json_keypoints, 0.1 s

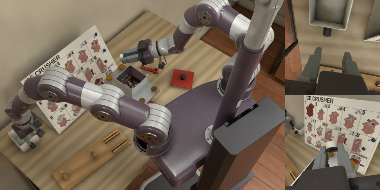R 448 56 276, 54 75 -39, 81 -59 1, 21. L 418 521 122, 0 -1 -100, 15 -99 0, 44. Base. Camera -363 520 1364, 47 -32 -83, -57 -82 0
{"right": {"points": [382.6, -33.8, 322.5, 430.8, 67.7, 275.8, 464.3, 43.6, 276.1]}, "left": {"points": [418.2, 521.6, 241.5, 422.6, 489.5, 121.7, 413.1, 552.5, 121.4]}, "base": [0.0, 0.0, 0.000]}

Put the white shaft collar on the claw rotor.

{"right": {"points": [405.3, -92.9, 304.3, 439.2, 9.2, 250.1, 458.4, 1.9, 252.3]}, "left": {"points": [418.4, 521.7, 241.4, 422.9, 489.6, 121.6, 413.4, 552.6, 121.3]}}
